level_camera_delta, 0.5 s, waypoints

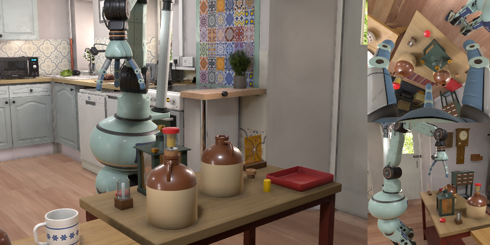R -217 117 1491, 0 100 0, 71 0 71, 142, tips 0 -82 147, 71 41 147, -71 41 147. Base. Camera 498, 0 16 99, 100 1 0

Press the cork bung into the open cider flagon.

R531515518500499500480t500513500i489494500m511494500 B500500500
